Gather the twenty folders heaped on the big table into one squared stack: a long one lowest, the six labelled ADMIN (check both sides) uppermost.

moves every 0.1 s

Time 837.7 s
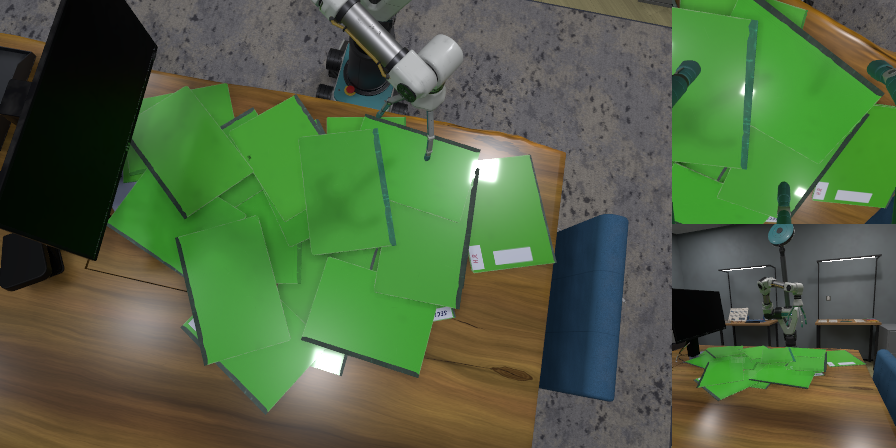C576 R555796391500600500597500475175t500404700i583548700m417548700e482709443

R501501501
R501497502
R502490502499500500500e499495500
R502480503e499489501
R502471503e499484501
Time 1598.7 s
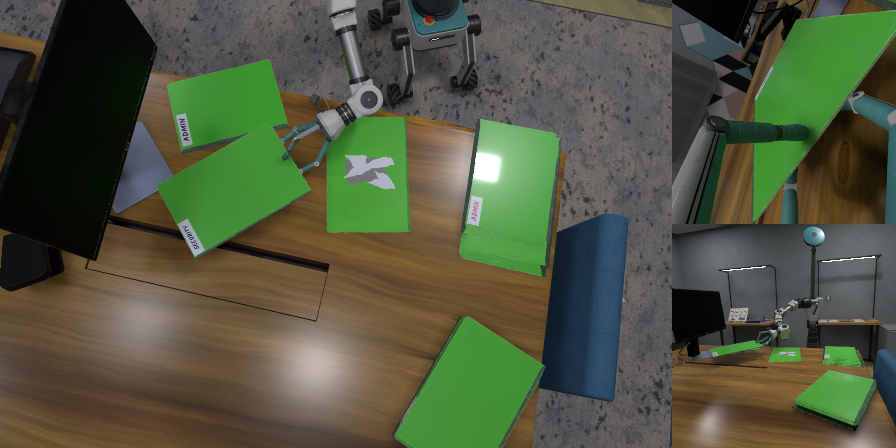C576 R464825379416521450518598510061t500521684i534529700m466529699e508785502

hold
hold
hold
hold
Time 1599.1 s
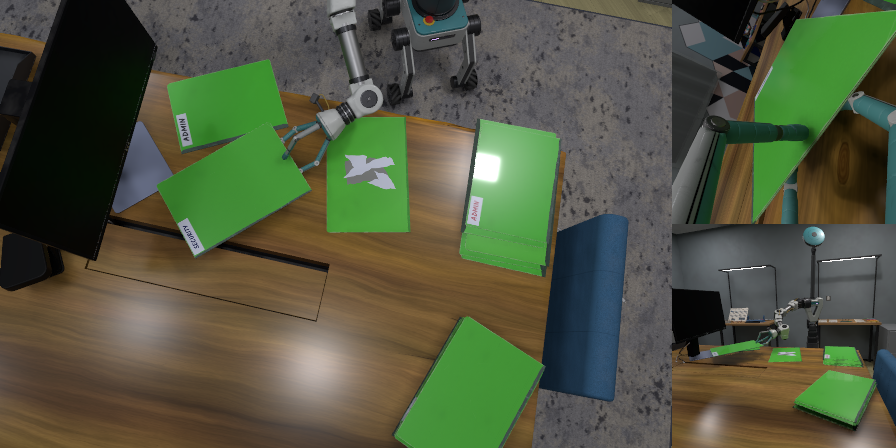C576 R464825379416521450518598510061t500521684i534529700m466529699e508785502

B502500501
B509500506
B519499512
B529499518
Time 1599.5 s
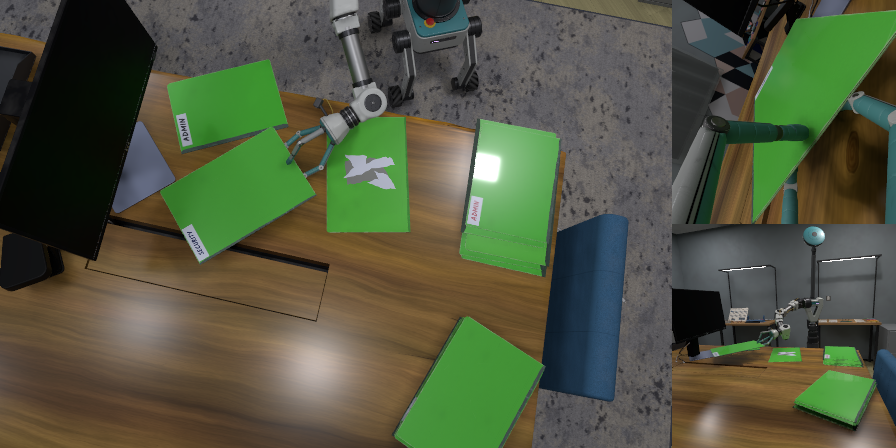C576 R469824373417521448518598511061t500522684i534529700m466529699e510785497

B538499523
B546500528
B553500533
B558500537
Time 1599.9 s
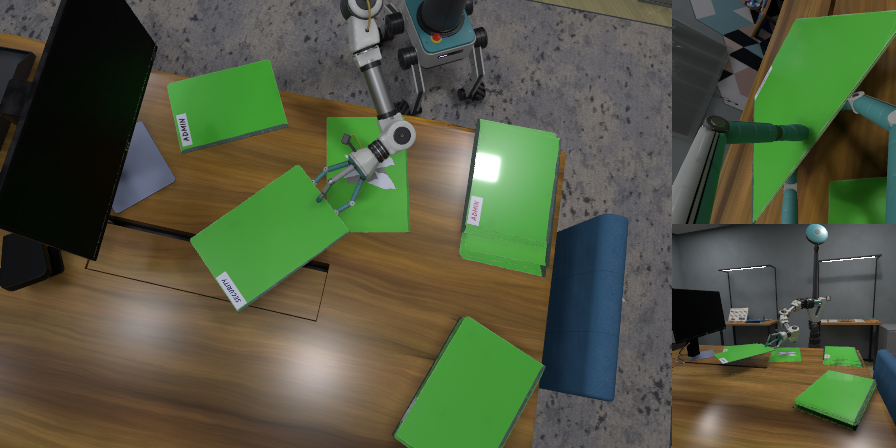C576 R493825343422521441517598512061t500522684i534529700m466529699e524785470

B563500540
B566500542
B567500542
B567501542
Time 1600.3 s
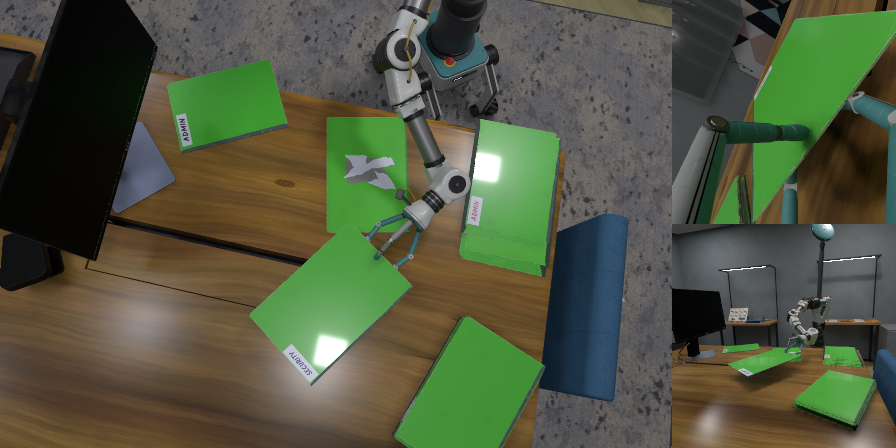C576 R533825302430521432515598514061t500522684i534529700m466529699e548784432

R500498503499500501500 B566501542
B563500540
R501499502 B559500537
B553500533
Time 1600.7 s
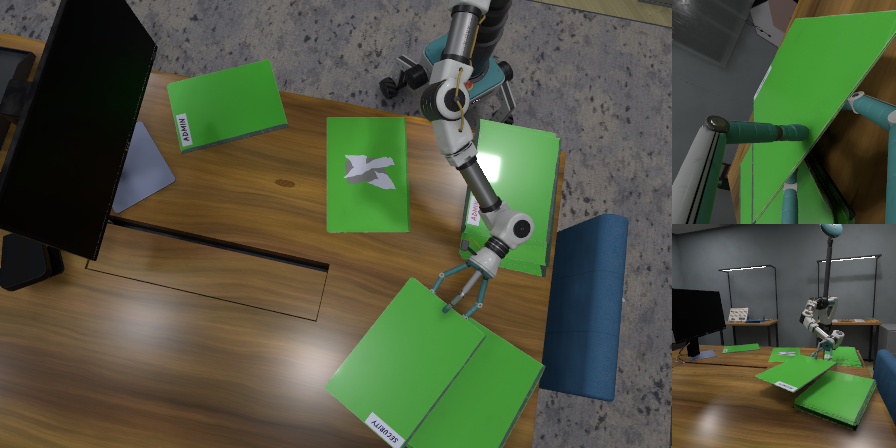C576 R577825268439520424513598516061t500522684i534529700m466529699e576784399

B546500529
B537499524
B529499519
B520499513
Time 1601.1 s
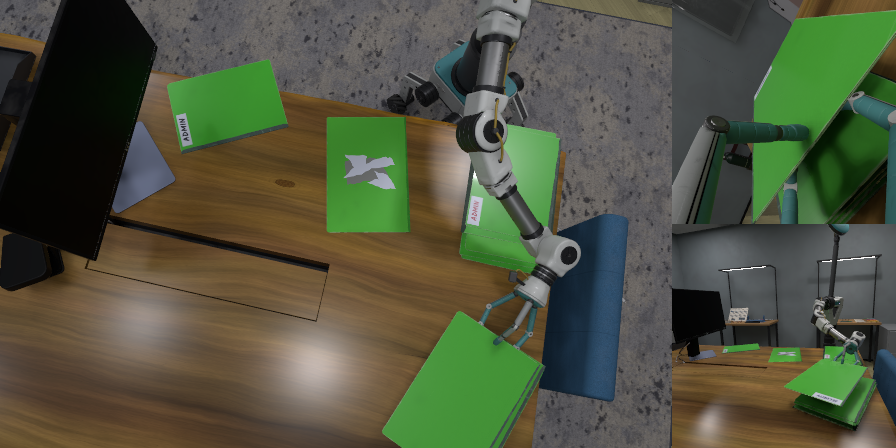C576 R607825250445520419512598517061t500522684i534529700m466529699e595785380

B510500506
hold
hold
hold
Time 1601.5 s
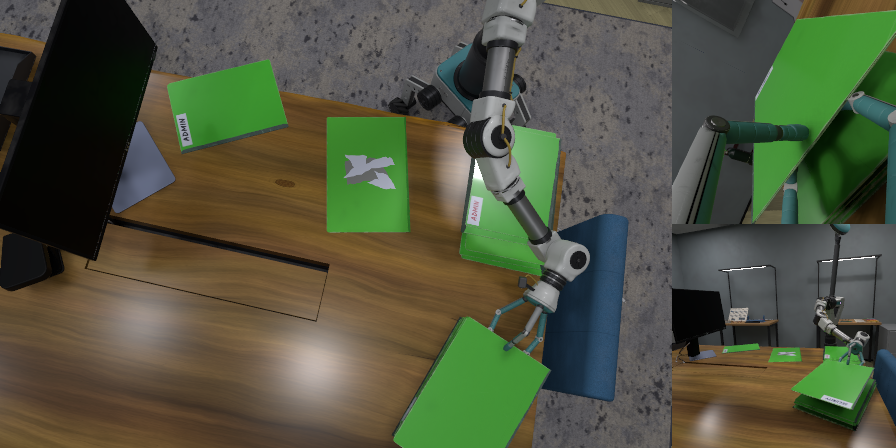C576 R610824248445520419512598517061t500522684i534529700m466529699e598785378

hold
R502508504499500501500
R504516507498499501500
R507524509
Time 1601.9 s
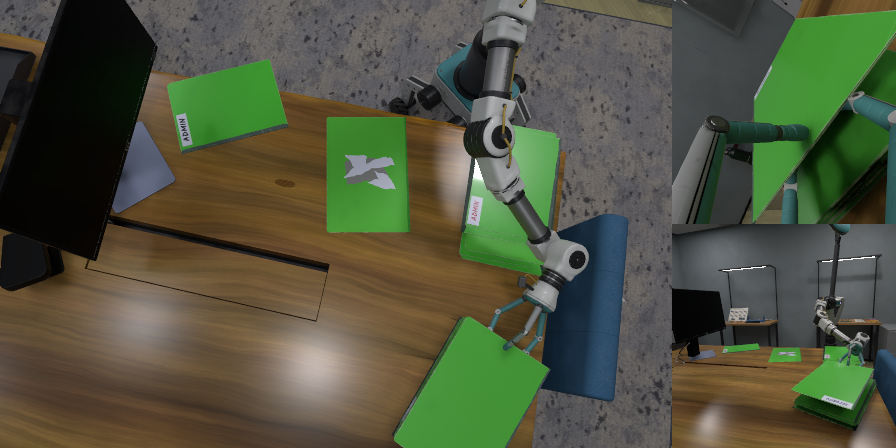C576 R611827248446520418511598516062t500522684i534529700m466529699e598786378

R507526508498499501500
R506523507
R503518504
R500511503
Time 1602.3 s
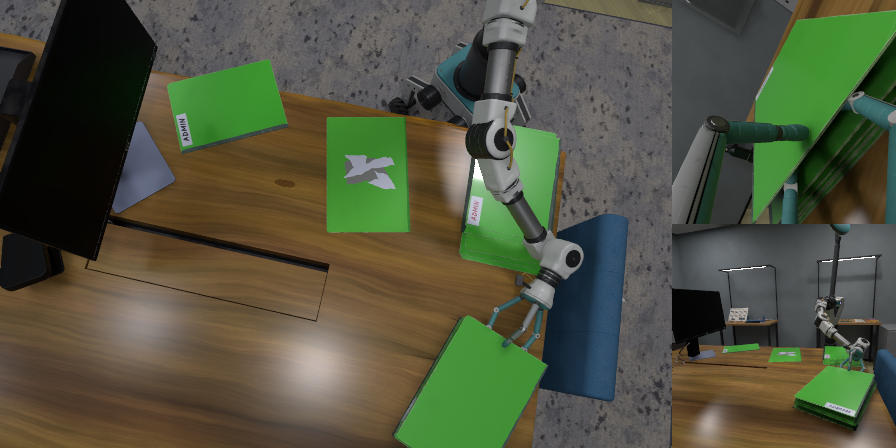C576 R613835250446518418510598515062t500522684i534529700m466530699e601790379

hold
hold
hold
hold
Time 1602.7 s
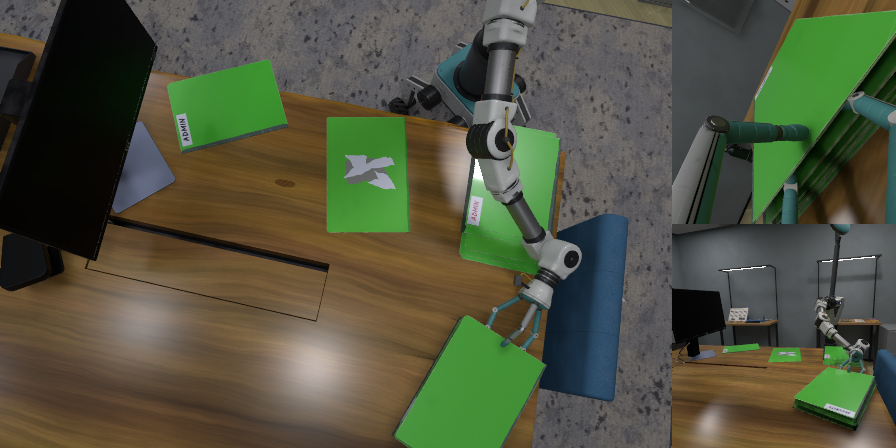C576 R613836250446518418510598515062t500522684i534529700m466530699e601791379

hold
R501499502
R501499501
hold
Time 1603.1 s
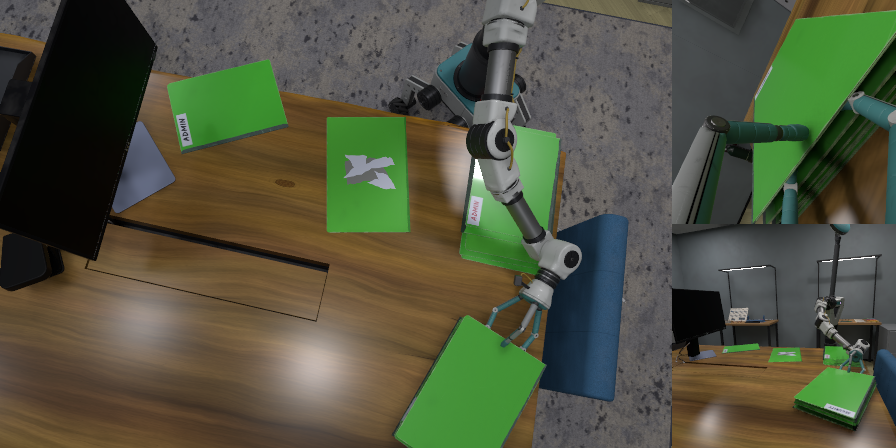C576 R613836250446518418510598515062t500522684i534529700m466530699e602791379

hold
hold
Rt500485509i505503500m495503500
Rt500481510i509505500m491505500
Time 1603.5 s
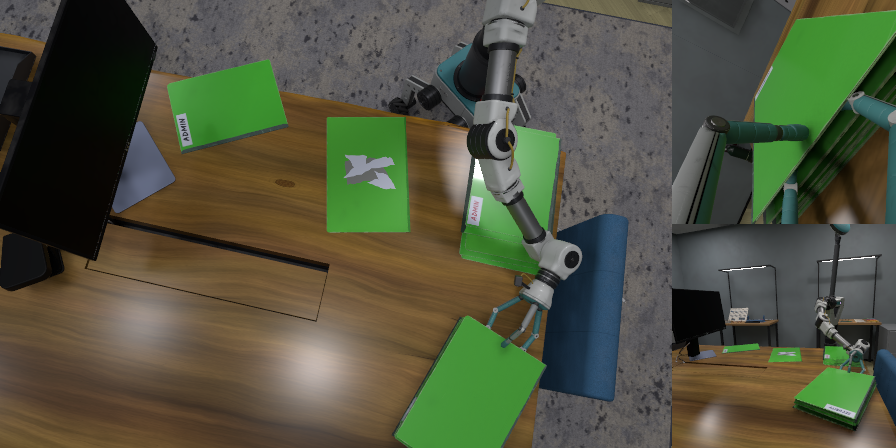C576 R613836250446518418510598515061t500520685i534529700m466530699e602791379

Rt500481510i512507500m488507500
R501500502500500500500t500485507i504503500
Rt500497502i498499500m498501500
Rt500502499i492496499m505498499
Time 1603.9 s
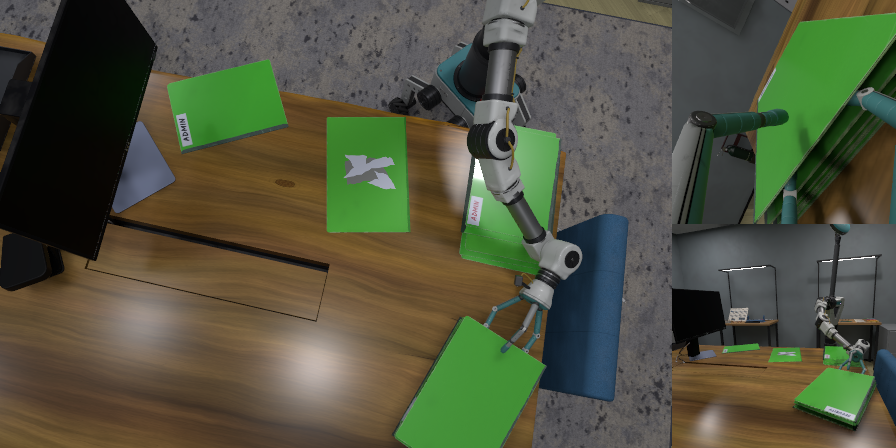C576 R613836250446518418510598515062t500498696i543534700m456534700e602791379

Rt500506497i488494499m511496499
R500500502i488494499m515495499
Ri492495500
Ri499498501m500500501
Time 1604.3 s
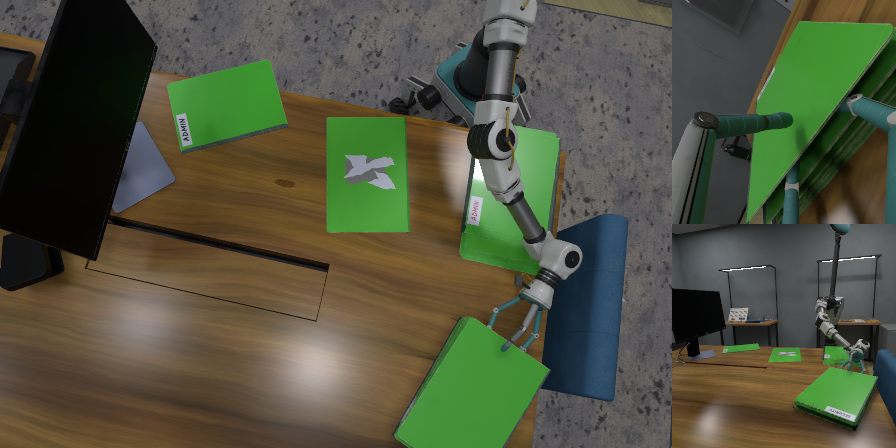C576 R613836250446518418510598515045t500504694i530528699m470529699e602791379

Ri508501502m493502501
Ri516505502
Ri521507500
Ri517507498m498501500
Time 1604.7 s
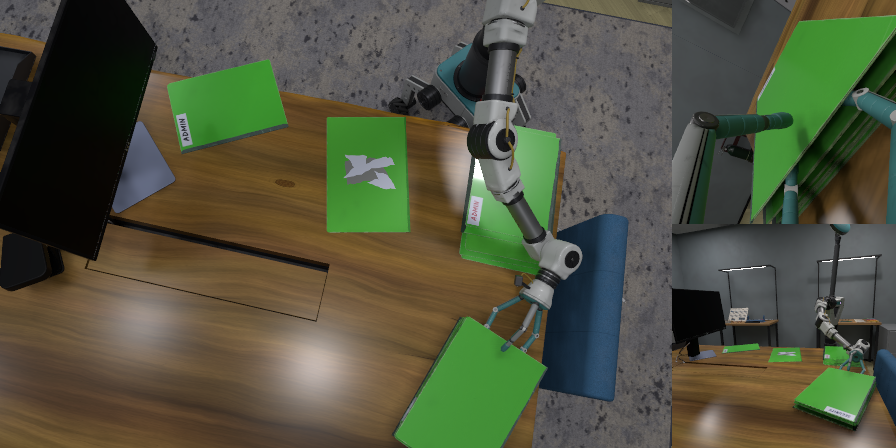C576 R613836250446518418510598515058t500504694i544532701m463532700e602791379

Ri502503498m498500500
R500500501501500500500i494501499m498500500
R499499500507500495500i496500500m500499500
R498496498515500490500i501500501m501500500
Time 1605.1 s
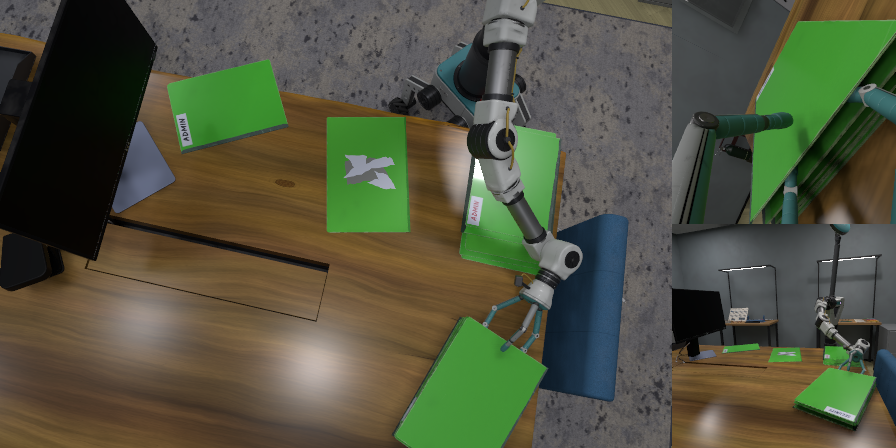C576 R613837250446521418511598517061t500504694i546532699m461532700e602791379

R496494497522500486500t500498500i503501501m500501500
R497493497525500484500t500497500i504502501m499501500
R502493502522500485500t500497500i504502500m498502500
R507494510516500489500t500493501i506503500m495502500
